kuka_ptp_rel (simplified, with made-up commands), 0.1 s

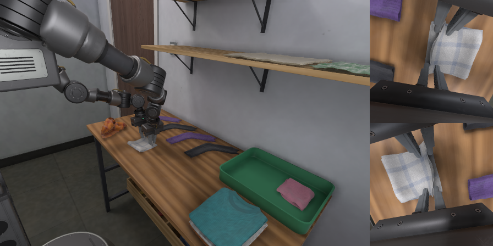R joints 61 2 -101 47 -52 -9 48, 552 -44 32, 5 17 -98, 99 -10 4, 14. L joints 30 -11 -9 49 -21 -76 -62, 566 48 29, 2 -18 -98, -99 10 -4, 14. Torso joints 933. Base. Camera -41 -805 585, 68 60 -41, 68 -73 5

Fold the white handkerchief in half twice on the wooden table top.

R: PTP_REL {A1 0.05, A2 0.04, A3 -0.01, A4 0.09, A5 0.05, A6 -0.20, A7 0.01}
L: PTP_REL {A1 0.03, A2 0.04, A3 -0.11, A4 -0.07, A5 0.06, A6 0.32, A7 -0.01}
L: GRIP(16.1)
